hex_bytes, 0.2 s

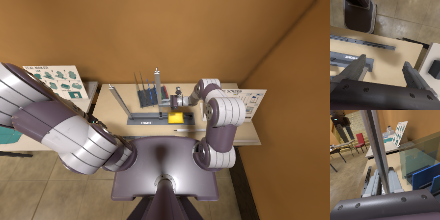R -30 677 413, -98 18 2, 3 6 100, 22. L -393 606 197, 1 100 -4, -100 1 -2, 94. Base. Head 0 62. Camera 1655, 0 88 47, 100 0 0

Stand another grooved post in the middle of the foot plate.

7D57FC80E8267FD778FFF800800800800800800000800800800800800
